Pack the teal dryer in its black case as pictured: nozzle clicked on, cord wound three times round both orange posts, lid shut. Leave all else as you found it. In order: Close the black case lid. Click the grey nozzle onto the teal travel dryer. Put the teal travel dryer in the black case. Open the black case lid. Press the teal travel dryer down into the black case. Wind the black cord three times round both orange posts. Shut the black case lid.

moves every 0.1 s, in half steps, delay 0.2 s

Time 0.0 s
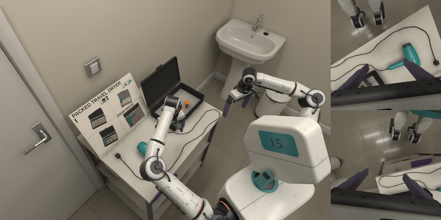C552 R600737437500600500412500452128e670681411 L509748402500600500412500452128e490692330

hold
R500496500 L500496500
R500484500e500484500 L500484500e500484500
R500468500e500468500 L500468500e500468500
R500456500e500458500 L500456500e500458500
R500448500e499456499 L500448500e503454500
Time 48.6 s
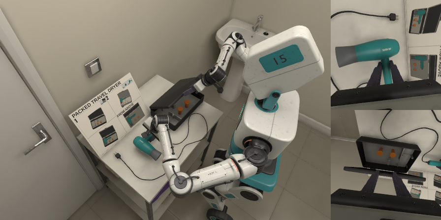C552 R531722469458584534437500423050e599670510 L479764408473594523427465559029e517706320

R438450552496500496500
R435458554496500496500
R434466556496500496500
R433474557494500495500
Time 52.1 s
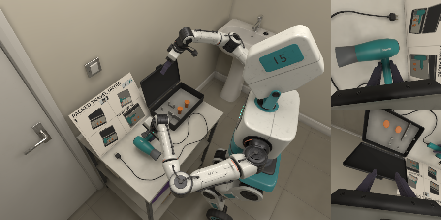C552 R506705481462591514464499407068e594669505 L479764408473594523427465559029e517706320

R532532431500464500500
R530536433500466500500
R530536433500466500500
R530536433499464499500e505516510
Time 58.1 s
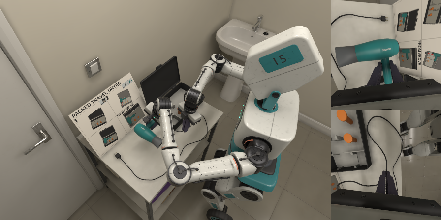C552 R532749417493600496557500418004e574686487 L483742418474594523427465559029e513696332

R542470586500516500500e553484572 L526480568
R541470588501516499500e559482569 L526482568
R542470586501516499500 L529486568
R541470585501516499500 L530492567
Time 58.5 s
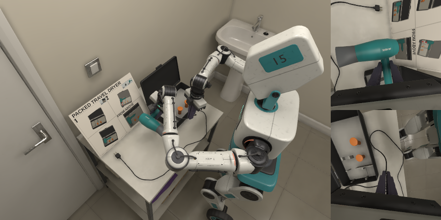C552 R542741437493600496546500411004e586683503 L489737435474594523427465559029e513693347

R541472585501518499500 L532496565
R540476584500520497500 L533500564
R539482578500526497500 L533502564
R538488574501530499500e571496539 L533502564e516490562
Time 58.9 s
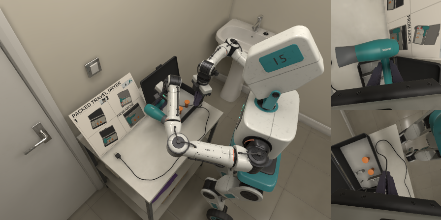C552 R549736454493600497536500407004e601682516 L495737448474594523427465559029e515692361

R538494571500532500500 L532504563e522490562
R538496571500536500500 L530508558e522496553
R538496571501536499500 L523518546
R538496568501536499500 L515528531
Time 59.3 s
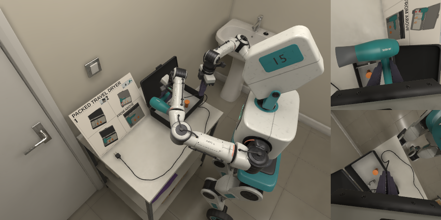C552 R558734470493600498513499401004e617683523 L502738462474594523427465559029e520691374

R538496568501536499500 L509540517
R533498567501536499500 L505544510
R523512554501536499500 L503546506
R511528538500536500500 L502542504
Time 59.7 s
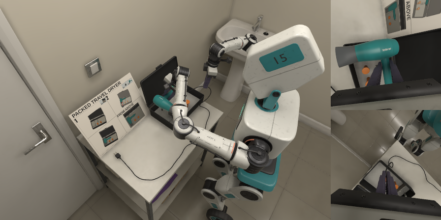C552 R566733485493600500486499401004e631685528 L505745468473594523427465559029e521695378

R496542521501534501500 L502532504
R485550508501532499500 L501520501
R484544499500524500500
R489530498501514501500
